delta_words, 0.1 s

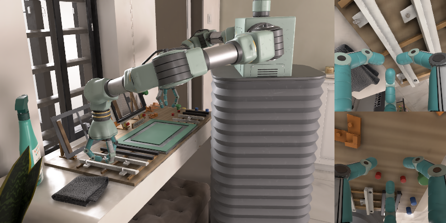R -13 442 1633, 0 100 -2, 76 1 64, 51, tips 0 -34 147, 29 17 147, -29 17 147. L -221 454 971, 0 100 0, 43 0 90, 23, tips 0 20 133, 17 -10 132, -17 -10 132. Base. Camera 504, -1 28 96, 100 3 0

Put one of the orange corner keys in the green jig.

R left 8 down 3 near 11 tipnear 1 cw 24 tipleft 1t500500499i500500500m500500500 L right 0 open 1i500500500m500500500 B500500500
